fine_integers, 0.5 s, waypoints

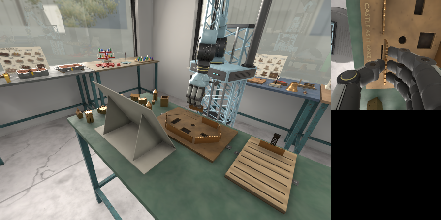R 382 218 121, 9 3 -100, 96 28 9, 0, tips 0 -12 176, 30 10 179, 0 10 178, -30 10 179. Base. Camera 948 794 483, -46 -75 -47, -86 51 3
38213,21782,12079,18492,24728,1184,0,0,-1217,17606,3034,954,17863,0,1029,17767,-3034,975,17861,0,0,0

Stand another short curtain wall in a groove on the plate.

38962,18737,7353,18492,24691,1077,0,0,140,16963,3034,138,17531,0,543,17551,-3034,160,17531,15,0,4
